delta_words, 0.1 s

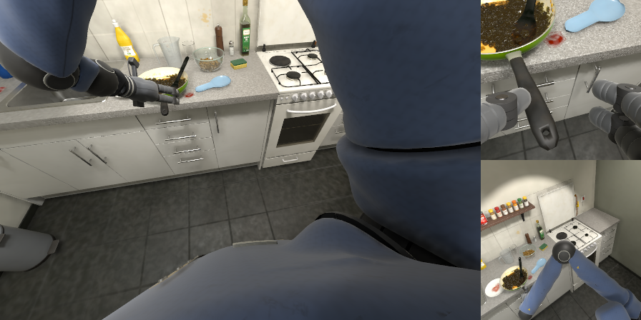R -297 366 557, 11 66 74, 99 -2 -13, 60, tips 0 -42 177, 15 41 178, -15 41 178. Base. Camera 515, 0 82 58, 100 0 0

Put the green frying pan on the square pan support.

R left 17 down 5 away 27 tipaway 3 ccw 9 tipright 1 close 1i500500500m500500500 B500500500
